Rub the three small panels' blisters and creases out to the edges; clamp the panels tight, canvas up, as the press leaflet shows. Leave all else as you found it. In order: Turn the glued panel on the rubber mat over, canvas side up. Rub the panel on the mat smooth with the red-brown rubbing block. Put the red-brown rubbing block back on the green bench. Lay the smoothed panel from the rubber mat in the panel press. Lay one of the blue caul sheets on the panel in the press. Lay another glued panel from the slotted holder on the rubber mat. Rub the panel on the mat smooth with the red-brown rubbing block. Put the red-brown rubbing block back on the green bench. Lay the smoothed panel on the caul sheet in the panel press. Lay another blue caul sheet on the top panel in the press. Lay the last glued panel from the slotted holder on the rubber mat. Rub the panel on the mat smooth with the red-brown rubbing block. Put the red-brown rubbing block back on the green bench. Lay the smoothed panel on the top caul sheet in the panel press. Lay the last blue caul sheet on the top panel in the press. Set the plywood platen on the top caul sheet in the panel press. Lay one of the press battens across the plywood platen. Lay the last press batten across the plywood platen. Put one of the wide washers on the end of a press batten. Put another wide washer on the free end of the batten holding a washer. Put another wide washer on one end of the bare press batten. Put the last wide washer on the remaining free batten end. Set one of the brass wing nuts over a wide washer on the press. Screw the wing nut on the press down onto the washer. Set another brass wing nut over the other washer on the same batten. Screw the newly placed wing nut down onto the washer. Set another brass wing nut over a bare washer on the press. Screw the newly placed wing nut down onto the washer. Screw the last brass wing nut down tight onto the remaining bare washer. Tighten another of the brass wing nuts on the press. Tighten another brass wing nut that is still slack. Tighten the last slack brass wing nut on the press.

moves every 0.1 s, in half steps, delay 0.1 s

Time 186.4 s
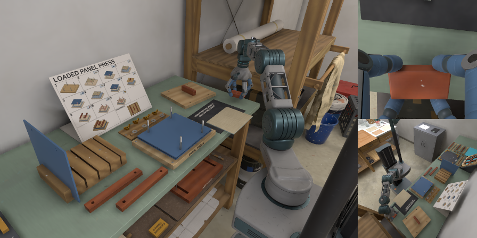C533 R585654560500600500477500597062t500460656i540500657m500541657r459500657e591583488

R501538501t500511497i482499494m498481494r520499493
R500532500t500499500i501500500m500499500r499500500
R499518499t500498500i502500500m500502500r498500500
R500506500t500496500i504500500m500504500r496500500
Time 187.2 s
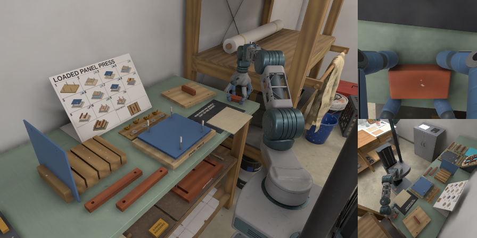C533 R585661560500600500477500597081t500450657i550500657m500550657r450500657e591584489

hold
Rt500501500
hold
R500494500
R500470500
R500446500501504499500t500506500i494500500m500494500r506500500
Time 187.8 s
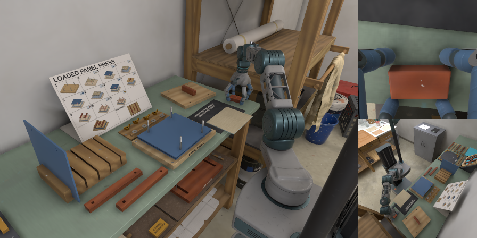C533 R585660560500600500477500597087t500447657i553500657m500553657r447500657e591583489

R499446501507514502500t500512500i488500500m500488500r512500500
R497462503517526506500t500512500r512500500
R498478507525540512500t500512500i488500500m500489500r512500500
R498486507532552517500t500512500i489500500m500489500r512500500
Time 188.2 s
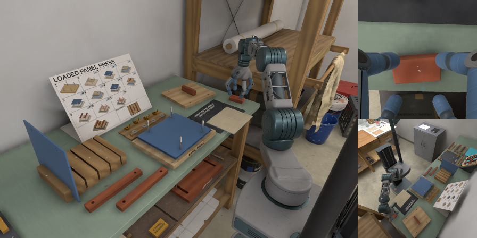C533 R584651561498600509491491599065t500459657i543500657m500543657r458500657e592576482

R496490507535558522500t500512500i489500500m500489500r512500500
R494490508537560528500t500510500i489500500m500489500r512500500
R495490510537558534500t500505500i494500500m500490500r505500500e519462444
R494492508534556536500t500503500i496500500m500496500r505500500
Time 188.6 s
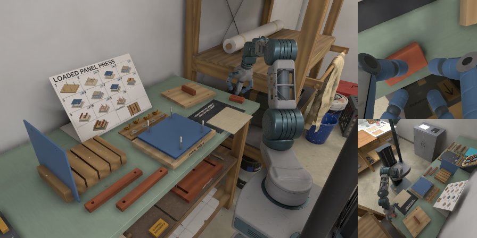C533 R583648564490593537535469588039t500472658i530500657m500531657r471500657e595566470

R497492508533554541500t500501500i499500500m500501500r501500500
R493494510531552545500t500505498i494500498m500496498r507500498
R494494511530548549500t500501500i497500500m500498500r501500500
R495494510529544552500t500503499i495500498m500494498r505500498
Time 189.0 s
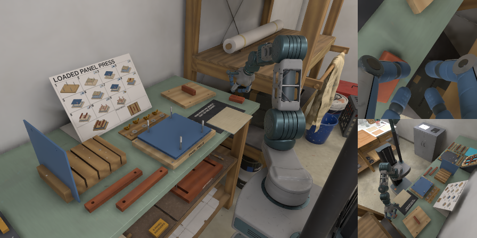C533 R582647566483577561575470559032t500476657i526500657m500527656r475500657e596562462

R495494510529540552500t500506498i491500497m500490497r509500496
R494492511529536555500t500499501i501500501m500500501r499500501
R495494513526532557500r496500502
R495494513526530560500
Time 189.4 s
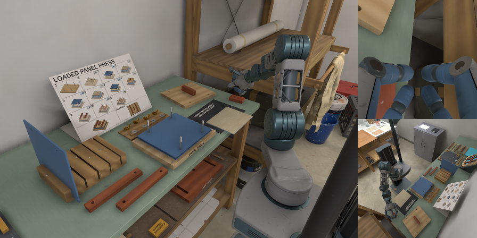C533 R580645569477555581595495530024t500478657i522500656m500521656r479500655e598562463

R494494511525526562500
R493496512526522563500t500499500
R495496513526518566500
R495496513526514569500
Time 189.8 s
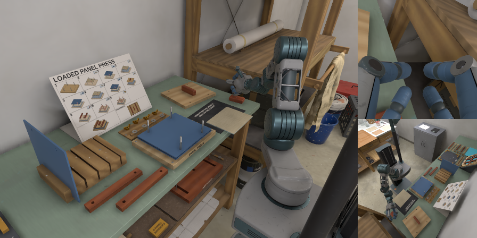C533 R579643572474528592592535515031t500475658i525500657m500525657r475500657e601568473

R494496514525508564500
R497498514522504556500
R498500507516502534500
R499500501507500513500
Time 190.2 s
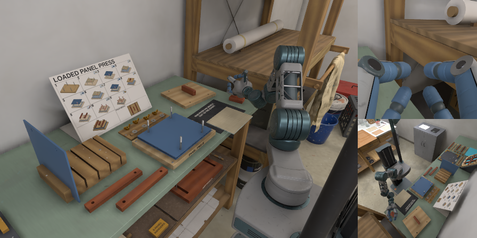C533 R578642574474502596570569517031t500475658i525500657m500525657r475500657e609582486

hold
hold
hold
hold
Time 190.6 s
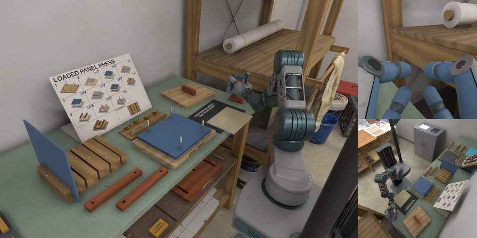C533 R578641574474500596568571519031t500475658i525500657m500525657r475500657e609582486

hold
R497498500
hold
hold
R500500500
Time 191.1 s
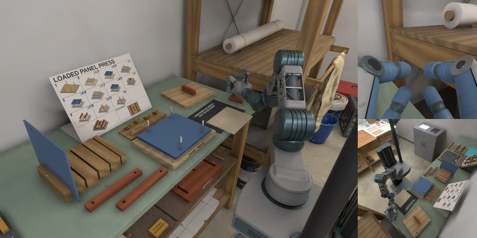C533 R578641574473500596568571519031t500475658i525500657m500525657r475500657e609582486

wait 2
B498500502
B492500505
B483500511
B474500517
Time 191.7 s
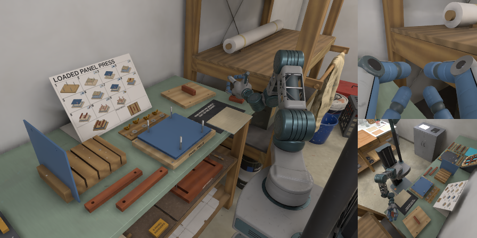C533 R578641573472500596568571519031t500475658i525500657m500525657r475500657e610582484

B465499523
R499500499 B458499528
B451499532
B445498535
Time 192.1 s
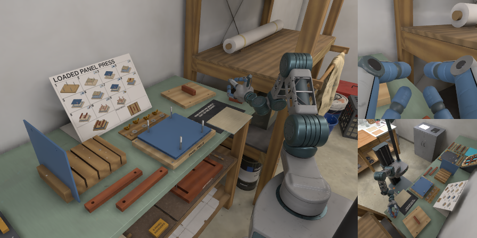C533 R576641560465500594566571524031t500475658i525500657m500525657r475500657e616582473

B440498539
B436498540
B433497541
R500498500 B432497544
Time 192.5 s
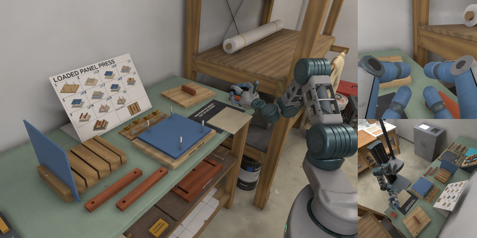C533 R577641539455500589563571532031t500475658i525500657m500525657r475500657e627582457

B432497542
B432497541
B434497541
B438498538
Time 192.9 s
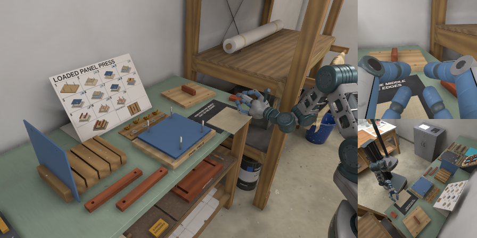C533 R580641515443500582558571541031t500475658i525500657m500525657r475500657e641582441

B443498535
B448498533
B454498530
R500502500 B461499523
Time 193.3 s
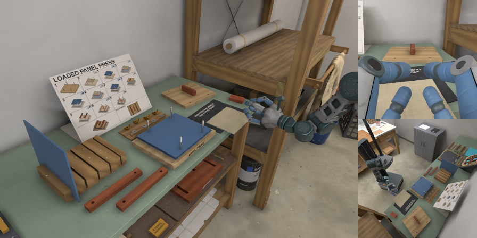C533 R585641499435500576554571546031t500475658i525500657m500525657r475500657e650582432

B469499518
R503500503 B478499513
B487499508
B495500503
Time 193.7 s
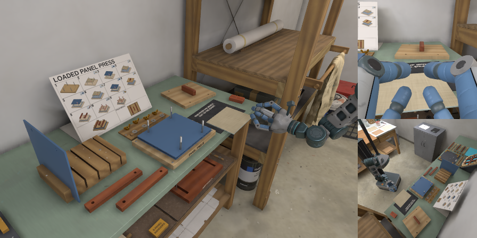C533 R590641488430500572551571549031t500475658i525500657m500525657r475500657e660582426

R499502501
hold
hold
hold
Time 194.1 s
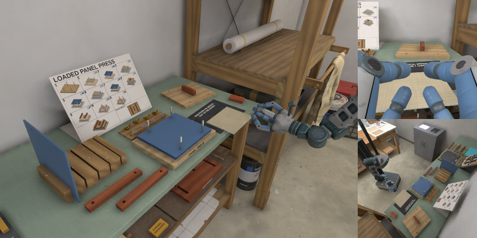C533 R590641488430500572551571549031t500475658i525500657m500525657r475500657e660582426

R500522500 B500500500
R501546501
R504560504
R503558503
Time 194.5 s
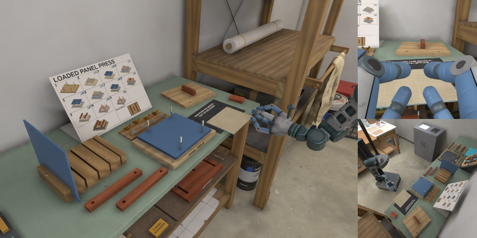C533 R590648488430500572551571549031t500475658i525500657m500525657r475500657e659590430

R501556501
R501556501
R501558501
R501552501
